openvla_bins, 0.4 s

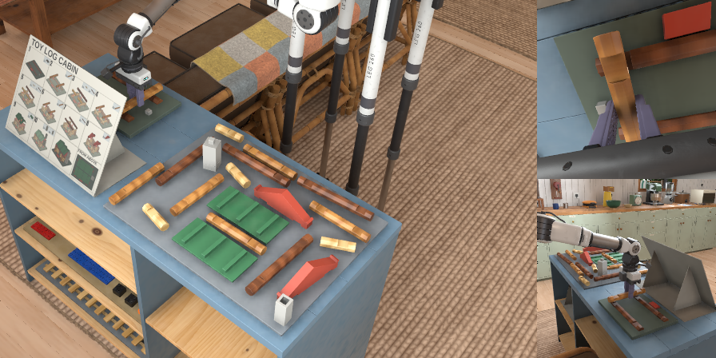R -409 -245 2090, -3 72 69, -77 -46 44, 25. Base. Camera 1360, 5 -71 -70

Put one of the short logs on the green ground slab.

125 134 139 128 128 128 0 128 128 128
